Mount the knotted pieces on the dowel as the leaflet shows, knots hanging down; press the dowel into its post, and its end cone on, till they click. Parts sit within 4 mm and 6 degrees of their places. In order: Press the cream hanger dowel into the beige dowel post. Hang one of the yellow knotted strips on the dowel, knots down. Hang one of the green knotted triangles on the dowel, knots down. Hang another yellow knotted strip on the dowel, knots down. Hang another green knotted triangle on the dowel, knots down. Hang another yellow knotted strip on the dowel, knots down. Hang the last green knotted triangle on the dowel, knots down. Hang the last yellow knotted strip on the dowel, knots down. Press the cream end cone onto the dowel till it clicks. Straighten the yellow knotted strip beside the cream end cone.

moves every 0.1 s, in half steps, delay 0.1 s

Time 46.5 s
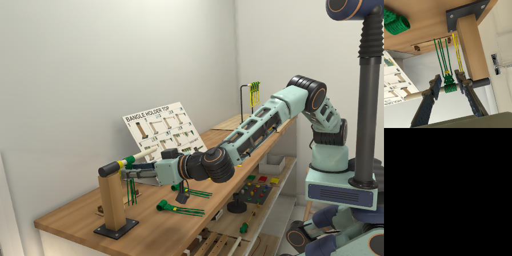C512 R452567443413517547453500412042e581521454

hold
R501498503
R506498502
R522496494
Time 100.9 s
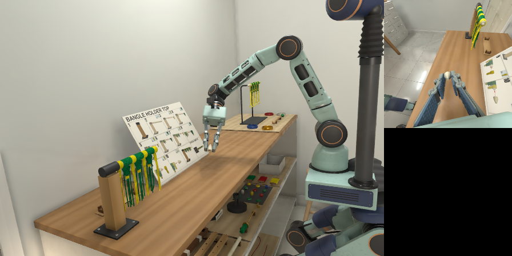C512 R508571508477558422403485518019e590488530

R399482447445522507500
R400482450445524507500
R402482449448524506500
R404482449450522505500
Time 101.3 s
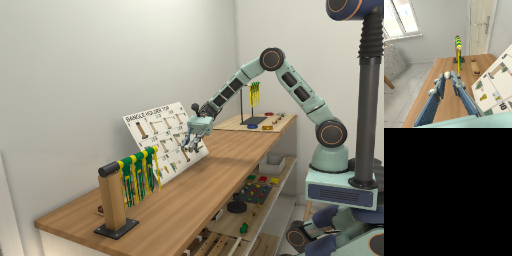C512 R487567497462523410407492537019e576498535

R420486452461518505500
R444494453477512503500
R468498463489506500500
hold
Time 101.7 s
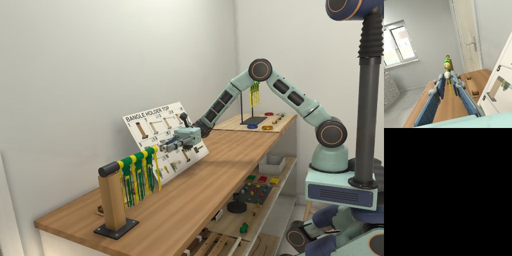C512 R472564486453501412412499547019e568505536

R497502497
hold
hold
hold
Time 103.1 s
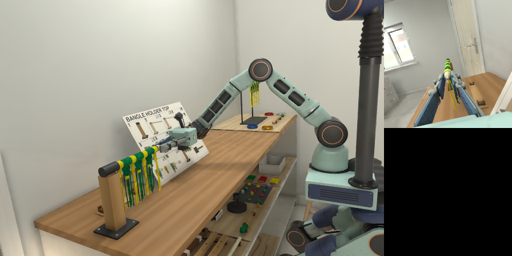C512 R469561479453500412412500547019e568504533

R493500486
R492502484
R492502482
hold
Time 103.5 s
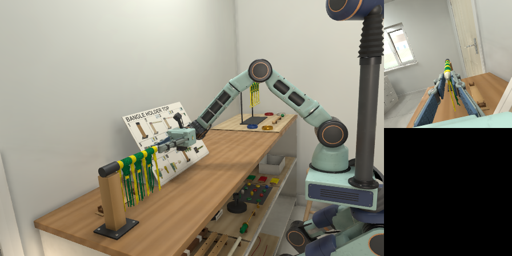C512 R468561478452500412412500548019e567505533

hold
hold
hold
R496500483
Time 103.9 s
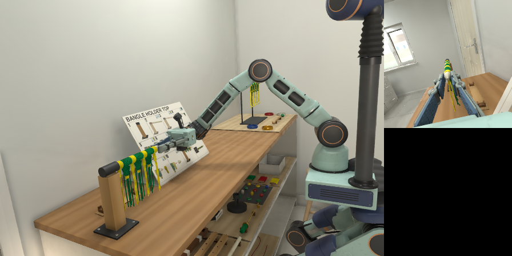C512 R468561478452500412412500548019e567505533

R497500486
R501498492
R503498497
R503498503
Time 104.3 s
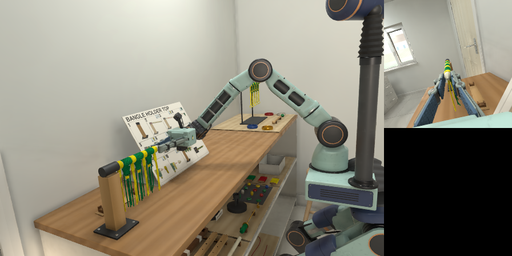C512 R468561478452500412412500548019e568504533

R503498503
hold
hold
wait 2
R502500505500500500515
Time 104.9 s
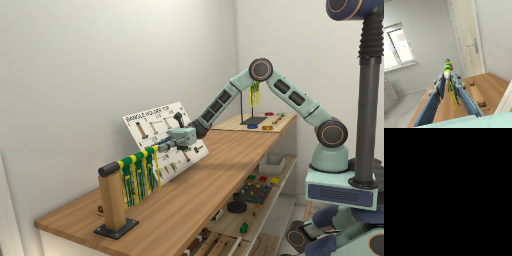C512 R468561478452500412412500548019e568504533

hold
hold
hold
hold
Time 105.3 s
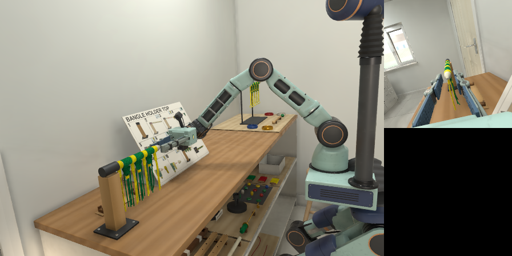C512 R469561479452500412412500548034e568504533

hold
R499510497e492508494
R497530492e481518494
R492538484
R489526480
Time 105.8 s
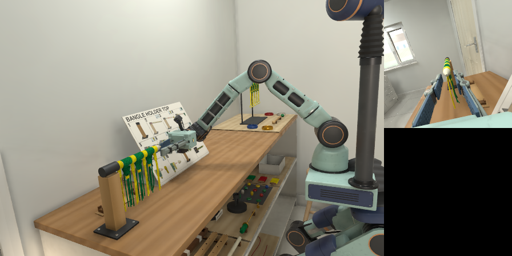C512 R467566477452500412412500548034e565507532

R492510482
R496502490
hold
hold
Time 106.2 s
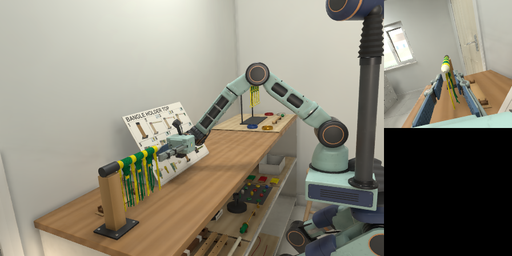C512 R466567475452500412412500548034e564508531

hold
R499500502500500500474
hold
hold
hold
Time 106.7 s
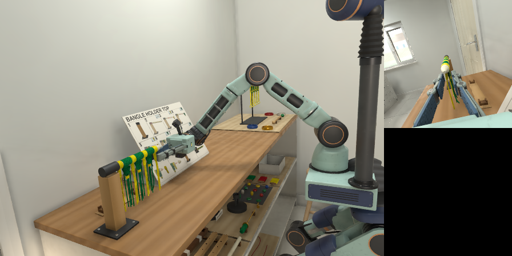C512 R466567475452500412412500548007e564508531

hold
R500500500500500500497
hold
hold
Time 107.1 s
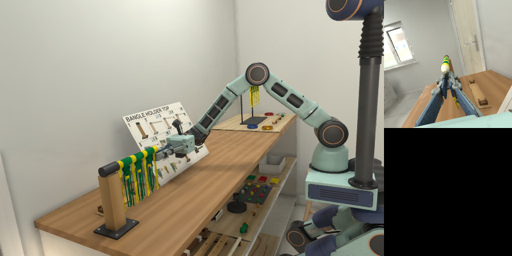C512 R466567475452500412412500548006e564508531

hold
hold
hold
hold
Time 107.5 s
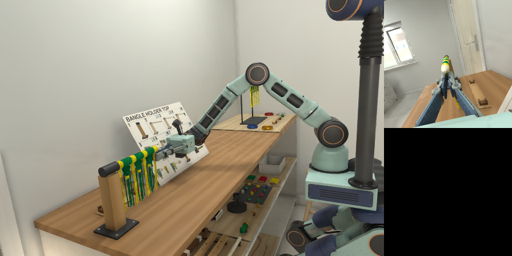C512 R466567475452500412412500548006e564508531

R500500500500500500530
hold
hold
hold
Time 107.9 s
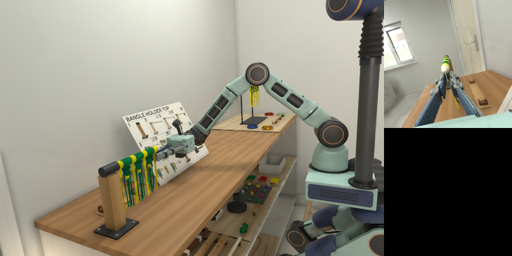C512 R466567475452500412412500548030e564508531

hold
hold
R504500506
R513500521
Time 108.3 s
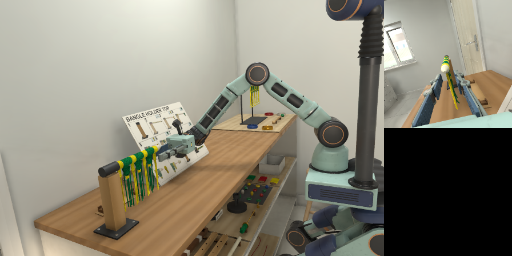C512 R467567475452500412412500548036e564508531

R523500533
R537504531
R553508518
R569514501
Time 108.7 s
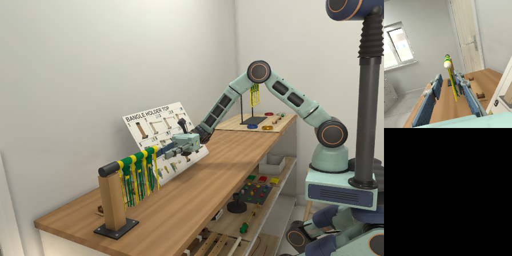C512 R474568481452500412412500548036e568505534

R574516488
R563514485
R541508489
R520504493
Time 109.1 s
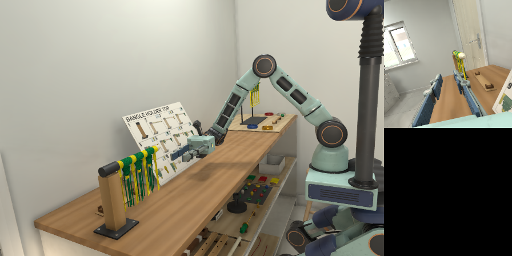C512 R488571479452500412412500548036e573500534

hold
hold
hold
hold
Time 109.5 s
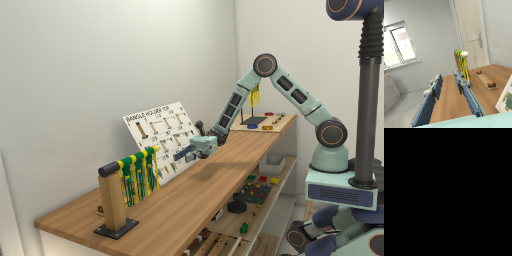C512 R488571479452500412412500548036e573500534

hold
hold
hold
hold
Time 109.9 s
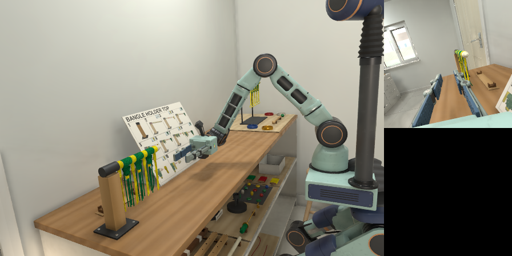C512 R488571479452500412412500548036e573500534

hold
hold
hold
hold
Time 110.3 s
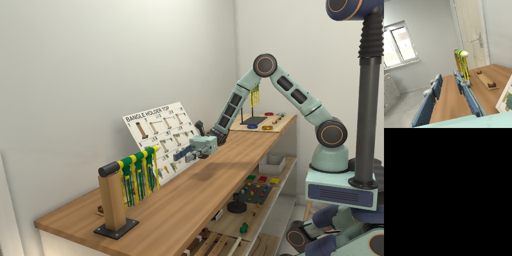C512 R488571479452500412412500548036e573500534

done
